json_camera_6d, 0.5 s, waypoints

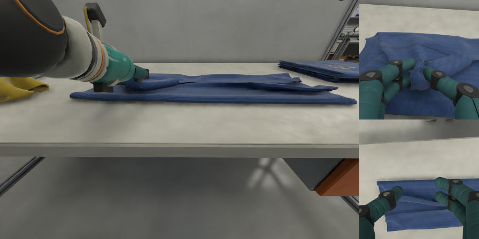R 245 -165 150, 1 85 53, -100 0 1, 45, tips 0 -32 146, 12 30 147, -12 31 147. L -120 -104 317, 1 -16 99, 100 1 -1, 7, tips 0 12 144, 12 -12 146, -12 -12 145. Base. Head 0 32. Camera 930, 0 -85 -53
{"right": {"position": [0.245, -0.165, 0.150], "rotation": [-0.006, 0.530, -0.848, -1.000, 0.001, 0.008], "gripper": 0.045, "thumb": [0.000, -0.032, 0.146], "index": [0.012, 0.030, 0.147], "middle": [-0.012, 0.031, 0.147]}, "left": {"position": [-0.120, -0.104, 0.317], "rotation": [0.003, -0.986, -0.164, 1.000, 0.005, -0.014], "gripper": 0.007, "thumb": [0.000, 0.012, 0.144], "index": [0.012, -0.012, 0.146], "middle": [-0.012, -0.012, 0.145]}, "base": [0.000, 0.000, 0.000], "head": [-0.001, 0.560]}

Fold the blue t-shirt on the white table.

{"right": {"position": [0.245, -0.165, 0.150], "rotation": [-0.006, 0.530, -0.848, -1.000, 0.001, 0.008], "gripper": 0.045, "thumb": [0.000, -0.031, 0.146], "index": [0.012, 0.030, 0.147], "middle": [-0.012, 0.030, 0.147]}, "left": {"position": [-0.120, -0.103, 0.313], "rotation": [0.003, -0.987, -0.163, 1.000, 0.005, -0.014], "gripper": 0.030, "thumb": [0.000, 0.025, 0.146], "index": [0.012, -0.024, 0.147], "middle": [-0.012, -0.023, 0.146]}, "base": [0.001, 0.000, 0.000], "head": [-0.001, 0.560]}
